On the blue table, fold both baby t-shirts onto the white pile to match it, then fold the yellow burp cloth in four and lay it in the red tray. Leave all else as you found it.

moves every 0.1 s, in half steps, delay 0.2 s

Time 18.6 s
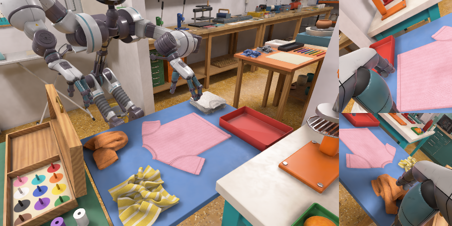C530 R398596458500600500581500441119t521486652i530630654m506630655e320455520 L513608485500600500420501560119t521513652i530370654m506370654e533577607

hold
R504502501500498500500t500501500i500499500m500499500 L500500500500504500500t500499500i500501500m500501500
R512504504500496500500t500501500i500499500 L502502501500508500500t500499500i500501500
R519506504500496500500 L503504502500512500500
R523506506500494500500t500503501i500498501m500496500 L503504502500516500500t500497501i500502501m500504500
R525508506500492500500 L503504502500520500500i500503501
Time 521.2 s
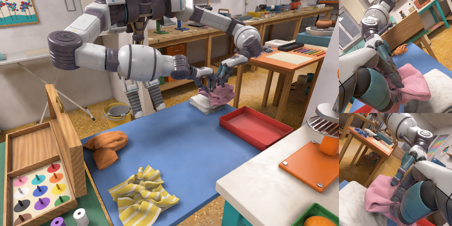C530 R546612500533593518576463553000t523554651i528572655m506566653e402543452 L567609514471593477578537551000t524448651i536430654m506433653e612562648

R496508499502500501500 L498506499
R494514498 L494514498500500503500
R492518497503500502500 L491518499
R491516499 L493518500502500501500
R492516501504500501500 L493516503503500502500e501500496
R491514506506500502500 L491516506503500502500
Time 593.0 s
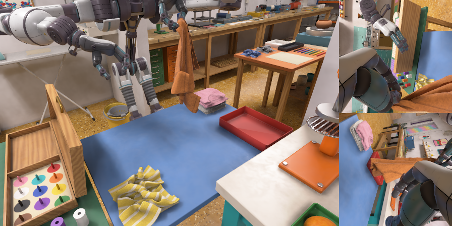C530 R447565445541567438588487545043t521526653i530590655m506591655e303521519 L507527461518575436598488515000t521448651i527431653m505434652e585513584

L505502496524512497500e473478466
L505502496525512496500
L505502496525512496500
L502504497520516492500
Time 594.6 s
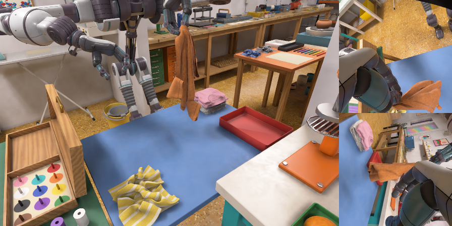C530 R447565445541567438588487545043t521526653i530590655m506591655e303521519 L511531461515590460583466456000t520448651i527432653m505434652e566503563

L503502500503514492500
L503502500503512492500
L503502500502510494500
L500500500
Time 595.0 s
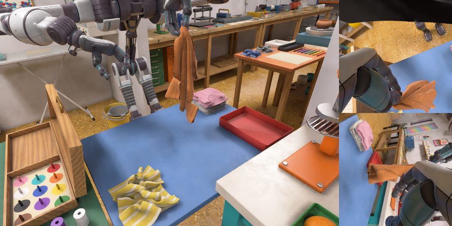C530 R447565445541567438588487545043t521526653i530590655m506591655e303521519 L511532460516590460576463446000t520448651i527432653m505434652e563502561

L500500500501502498500
hold
L500500500
hold
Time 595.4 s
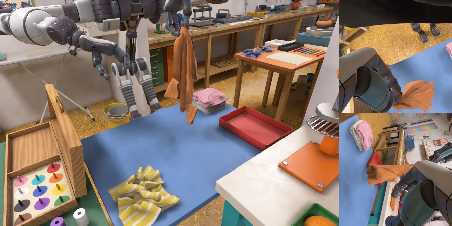C530 R447565445541567438588487545043t521526653i530590655m506591655e303521519 L512532460517590460573461443000t520448651i527432653m505434652e561502560

hold
hold
hold
hold
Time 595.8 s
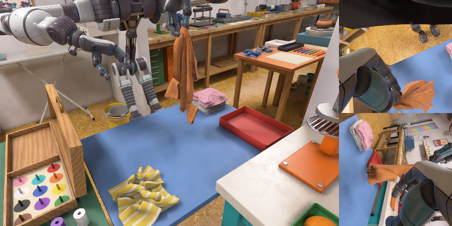C530 R447565445541567438588487545043t521526653i530590655m506591655e303521519 L512532460517590460573461443000t520448651i527432653m505434652e561502560

hold
hold
hold
hold
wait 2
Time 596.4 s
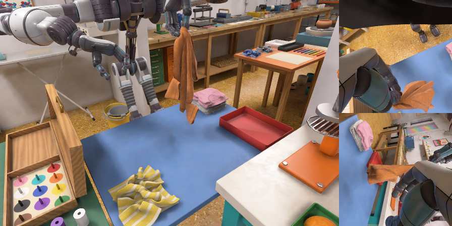C530 R447565445541567438588487545043t521526653i530590655m506591655e303521519 L512532460517590460573461443000t520448651i527432653m505434652e561502560

hold
hold
hold
hold
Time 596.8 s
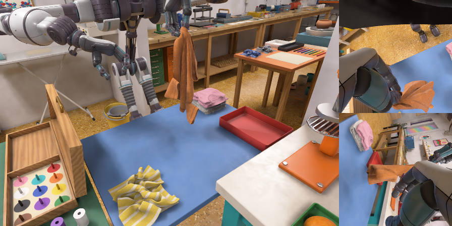C530 R447565445541567438588487545043t521526653i530590655m506591655e303521519 L512532460517590460573461443000t520448651i527432653m505434652e561502560

hold
hold
hold
hold
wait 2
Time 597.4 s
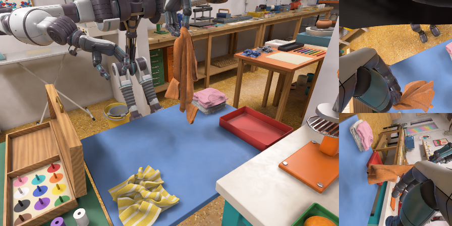C530 R447565445541567438588487545043t521526653i530590655m506591655e303521519 L512532460517590460573461443000t520448651i527432653m505434652e561502560

hold
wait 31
L495500494
L488500489500502500500
L484500484
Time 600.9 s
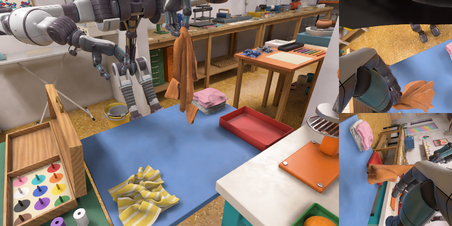C530 R447565445541567438588487545043t521526653i530590655m506591655e303521519 L512532460517590460573461443000t520448651i527432653m505434652e561502560

L483500483503502500500e475490483
L482500480503502500500
L479502481
L481502479500504500500
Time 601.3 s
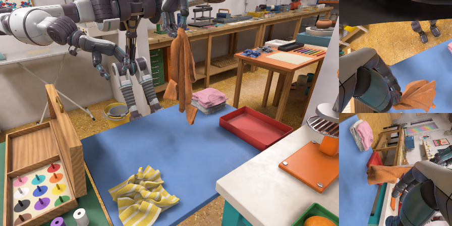C530 R447565445541567438588487545043t521526653i530590655m506591655e303521519 L508532457517591461572462442000t520448651i527432653m505434652e557501557

L479502478503504500500
L477502477503504500500
L476504475
L476504475501504498500
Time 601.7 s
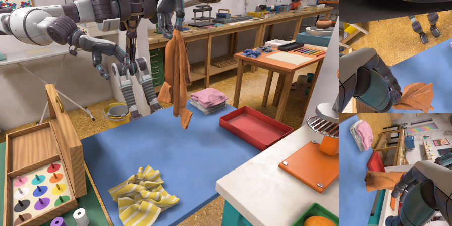C530 R447565445541567438588487545043t521526653i530590655m506591655e303521519 L504533452516591463571463440000t520448651i527432653m505434652e551500552

L476504475503504500500e457492477
L474504474503504500500e457480484
L474506474e457476482
L472506473500502500500e454472482
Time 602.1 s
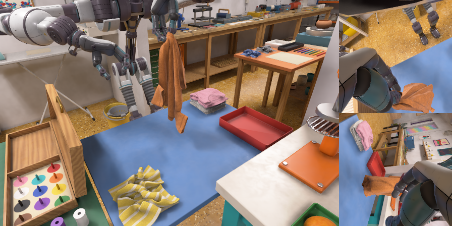C530 R447565445541567438588487545043t521526653i530590655m506591655e303522519 L499534447514592464569465437000t520448651i527432653m505434652e542500547

L471512472500502500500e453480484
L469514468e446492479
L466522469e447506478
L468528470
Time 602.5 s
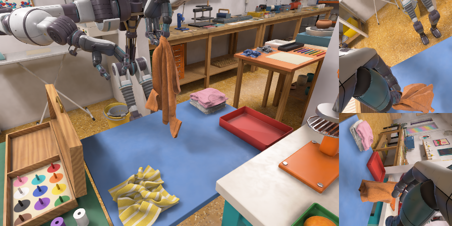C530 R447565445541567438588487545043t521526653i530590655m506591655e303521519 L493536441514592465568465435000t520448651i527432653m505434652e532495543

L472532473
L481530482
L491532491
L500538500
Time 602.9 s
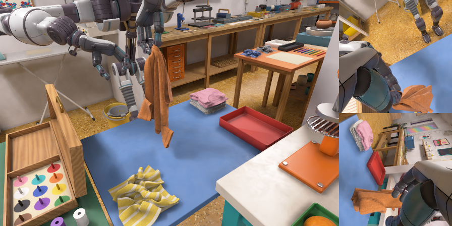C530 R447565445541567438588487545043t521526653i530590655m506591655e303522519 L486542435514593465568465435000t520448651i527432653m505434652e521498539

L507546505
L510550507e528522502
L510550507e528522505
L513550509e530524506
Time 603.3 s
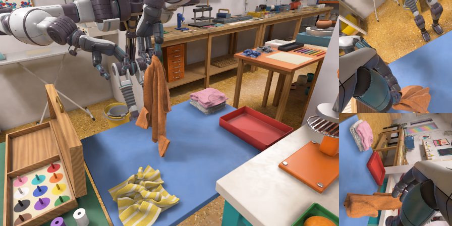C530 R447565445541567438588487545043t521526653i530590655m506591655e303522519 L486551435514592464568465436000t520448651i527432653m505434652e522502538

R500502500502502501500 L513550509500500503500e528526505
R500502497506502502500 L517544510502500504500
R501504496508502503500 L521546512505502506500
R503502492509502504500 L524540515505502506500
